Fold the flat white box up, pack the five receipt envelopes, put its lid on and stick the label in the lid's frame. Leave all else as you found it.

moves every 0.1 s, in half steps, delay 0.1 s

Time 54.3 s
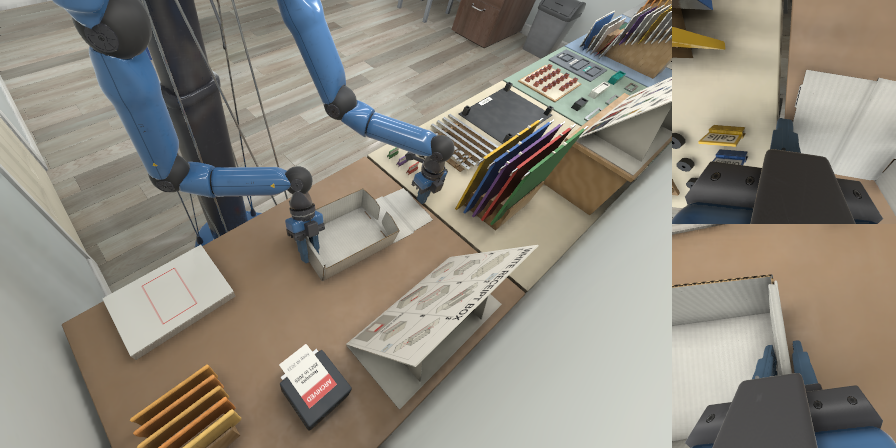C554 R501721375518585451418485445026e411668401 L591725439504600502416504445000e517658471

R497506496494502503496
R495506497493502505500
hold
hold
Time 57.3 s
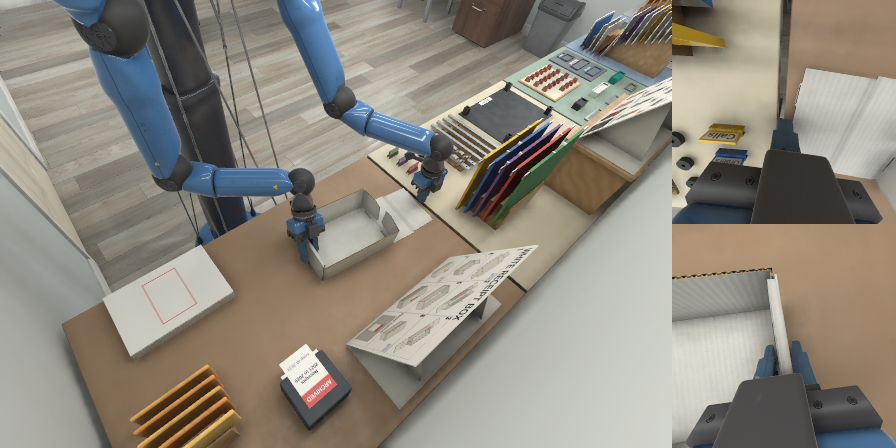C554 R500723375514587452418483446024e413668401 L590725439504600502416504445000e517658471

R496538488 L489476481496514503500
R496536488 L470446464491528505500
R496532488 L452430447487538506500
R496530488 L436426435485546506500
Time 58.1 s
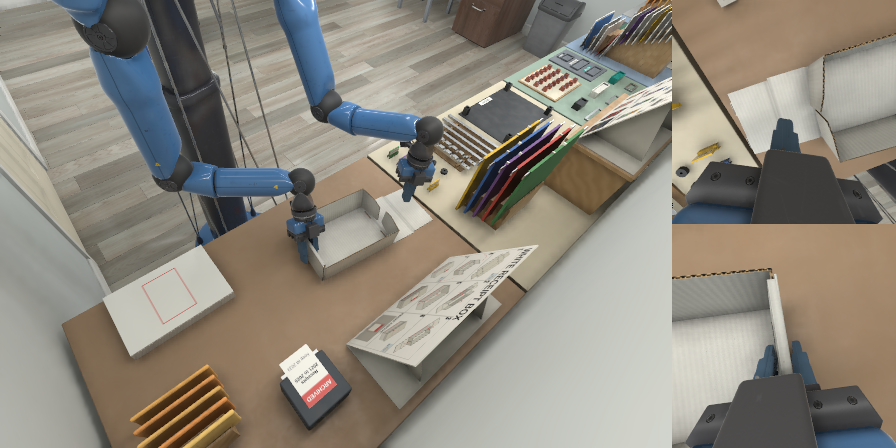C554 R500723375513586451418482446024e413668401 L565701416494598482400493498000e506662470

L406470411483550507500
L406476411483550509500
L404484409483550509500
L404490409481548507500
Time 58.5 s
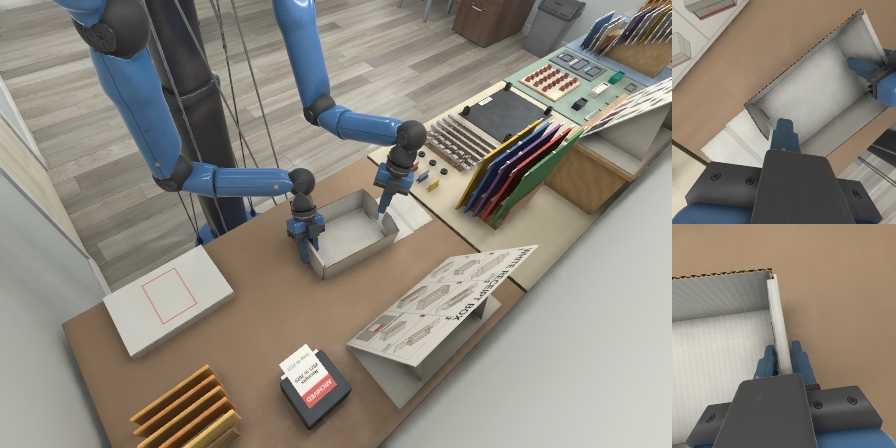C554 R500723375513586451418482446024e413668401 L544694397481595475407491536000e502662466

L402496410481548507500
L402500410481550507500
L402508411481550507500
L406516415483548507500
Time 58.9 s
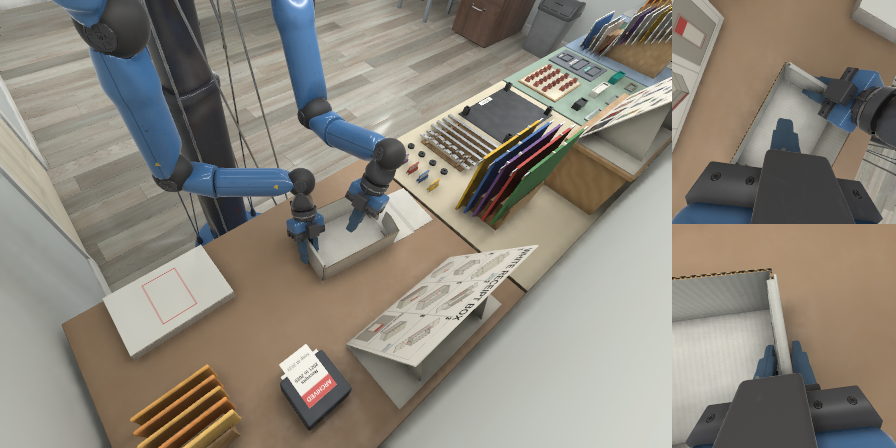C554 R500723375513586451418482446024e413668401 L522694379467590472427495569000e498661459

L420524427485540506500
L441530442489530506500
L464540465492518503500
L483542482
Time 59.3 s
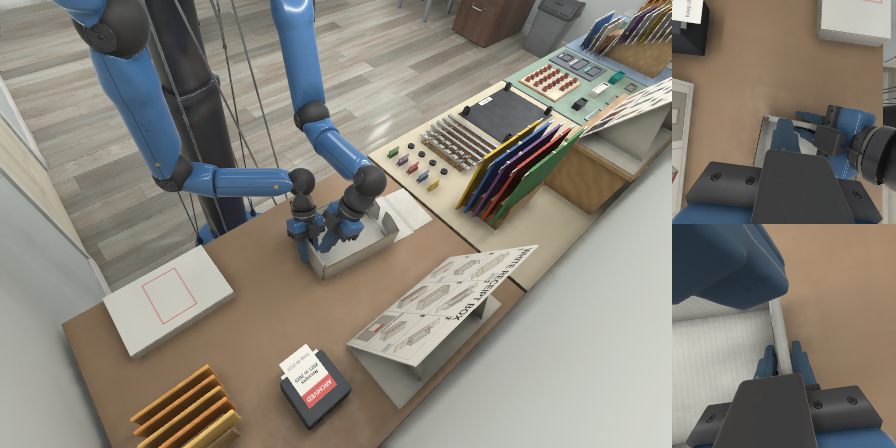C554 R500723375513586451418482446024e413668401 L508700367458587473446500584000e497659453

L495528493
R497530490
hold
L504504497
hold
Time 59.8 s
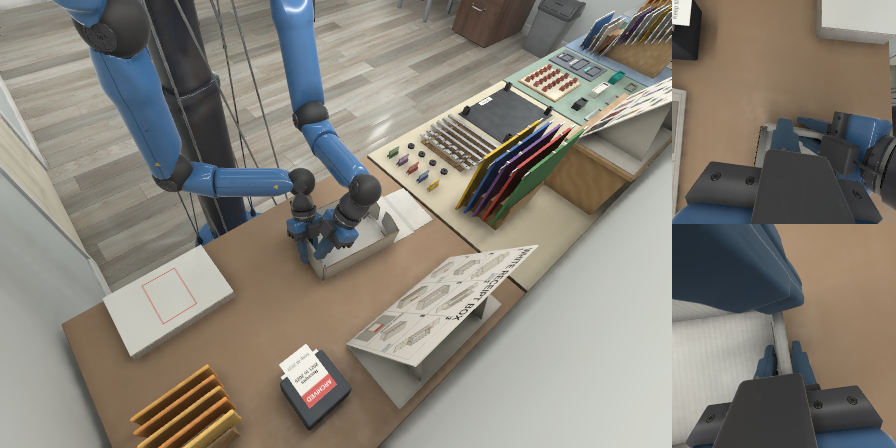C554 R500723375513586451418482446024e413668401 L507703366458587473446500584000e496659453

L506508499
L508514499
L506520499
L502522498
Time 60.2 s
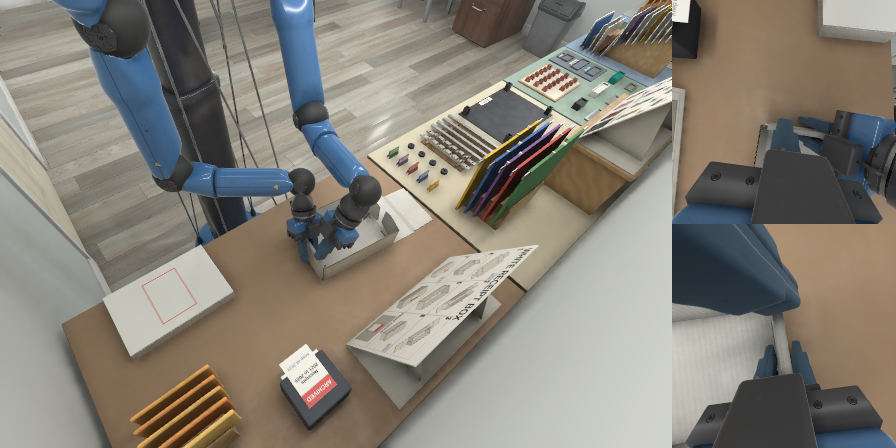C554 R500723375513586451418482446024e413668401 L507705366458587473446500584000e496659453

L501522496
L501528496
L501528496
hold
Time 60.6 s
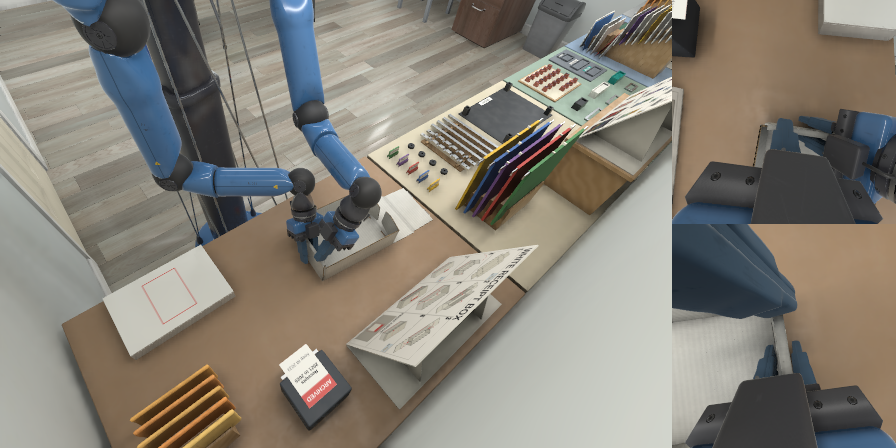C554 R500723375514586451418482446024e414668401 L507706366458586472446501584000e497659453

hold
L499534496
L499540494
L499544494
L497550494
